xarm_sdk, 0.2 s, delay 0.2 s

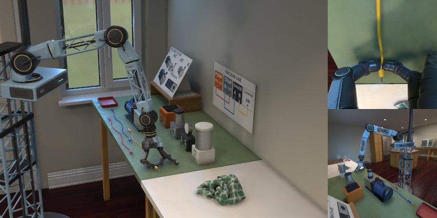R 760 68 5, 18 -12 -98, 78 62 6, 1, tips 0 -16 157, 30 116 164, 0 9 159, -30 115 165. Base. Camera 1468 -2114 1218, -27 89 -36, 96 29 0
arm.set_servo_cartesian([759.6, 68.1, 5.3, 176.3, 11.9, 127.4])
arm.set_gripper_position(7)
arm.move_thumb(0.0, -15.9, 157.4)
arm.move_index(30.3, 116.3, 164.1)
arm.move_middle(0.0, 8.7, 159.3)
arm.move_ring(-30.3, 114.7, 165.4)
base.move(0.0, 0.0, 0.0)

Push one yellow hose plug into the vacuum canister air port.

arm.set_servo_cartesian([759.1, 67.3, 12.7, 176.3, 12.0, 127.4])
arm.set_gripper_position(0)
arm.move_thumb(0.0, -12.7, 156.4)
arm.move_index(30.3, 115.0, 164.3)
arm.move_middle(0.0, 3.9, 157.6)
arm.move_ring(-30.3, 114.6, 164.8)
